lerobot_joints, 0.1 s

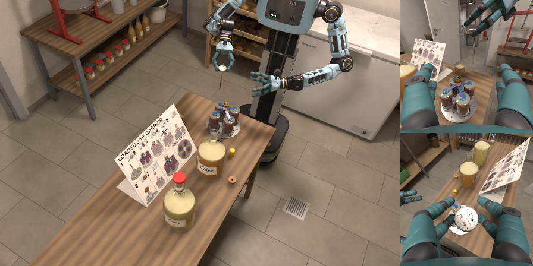R joints 21 33 -21 125 32 -78 107, 543 -153 1131, 71 29 -64, 38 -93 0, 38, tips 18 -27 131, 19 27 131, -19 27 131, -19 -27 131. L joints 13 34 -36 103 -73 30 -164, 490 6 1055, 41 -90 -12, -91 -41 0, 112, tips 19 66 131, 19 -66 131, -19 -66 131, -19 66 131. Torso joints 833. Base. Camera 1815 317 2198, -59 -27 -76, -45 89 4
{"right_j1.pos": 21.4, "right_j2.pos": 33.3, "right_j3.pos": -20.6, "right_j4.pos": 125.2, "right_j5.pos": 31.8, "right_j6.pos": -77.6, "right_j7.pos": 107.3, "right_grip.pos": 34, "right_thumb_x.pos": 18.5, "right_thumb_y.pos": -27.3, "right_thumb_z.pos": 131.0, "right_index_x.pos": 18.6, "right_index_y.pos": 26.9, "right_index_z.pos": 130.8, "right_middle_x.pos": -18.6, "right_middle_y.pos": 27.5, "right_middle_z.pos": 130.7, "right_ring_x.pos": -18.6, "right_ring_y.pos": -27.1, "right_ring_z.pos": 131.2, "left_j1.pos": 12.7, "left_j2.pos": 34.2, "left_j3.pos": -36.3, "left_j4.pos": 102.7, "left_j5.pos": -72.7, "left_j6.pos": 29.9, "left_j7.pos": -163.7, "left_grip.pos": 100, "left_thumb_x.pos": 18.6, "left_thumb_y.pos": 66.1, "left_thumb_z.pos": 131.1, "left_index_x.pos": 18.6, "left_index_y.pos": -66.1, "left_index_z.pos": 131.0, "left_middle_x.pos": -18.6, "left_middle_y.pos": -66.1, "left_middle_z.pos": 131.0, "left_ring_x.pos": -18.6, "left_ring_y.pos": 66.1, "left_ring_z.pos": 131.0, "t1.pos": 832.5, "forward.pos": 0.0, "left.pos": 0.0, "turn_left.pos": 0.0}

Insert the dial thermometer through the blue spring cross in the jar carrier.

{"right_j1.pos": 26.3, "right_j2.pos": 23.8, "right_j3.pos": -29.9, "right_j4.pos": 118.6, "right_j5.pos": 15.2, "right_j6.pos": -80.0, "right_j7.pos": 116.8, "right_grip.pos": 34, "right_thumb_x.pos": 18.5, "right_thumb_y.pos": -27.3, "right_thumb_z.pos": 130.7, "right_index_x.pos": 18.6, "right_index_y.pos": 27.2, "right_index_z.pos": 130.5, "right_middle_x.pos": -18.6, "right_middle_y.pos": 14.0, "right_middle_z.pos": 127.1, "right_ring_x.pos": -18.6, "right_ring_y.pos": -12.6, "right_ring_z.pos": 128.0, "left_j1.pos": 12.7, "left_j2.pos": 34.2, "left_j3.pos": -36.3, "left_j4.pos": 102.8, "left_j5.pos": -72.7, "left_j6.pos": 30.0, "left_j7.pos": -163.7, "left_grip.pos": 100, "left_thumb_x.pos": 18.6, "left_thumb_y.pos": 66.1, "left_thumb_z.pos": 131.0, "left_index_x.pos": 18.6, "left_index_y.pos": -66.2, "left_index_z.pos": 131.0, "left_middle_x.pos": -18.6, "left_middle_y.pos": -66.2, "left_middle_z.pos": 131.0, "left_ring_x.pos": -18.6, "left_ring_y.pos": 66.2, "left_ring_z.pos": 131.0, "t1.pos": 832.6, "forward.pos": 0.0, "left.pos": -0.1, "turn_left.pos": 0.0}
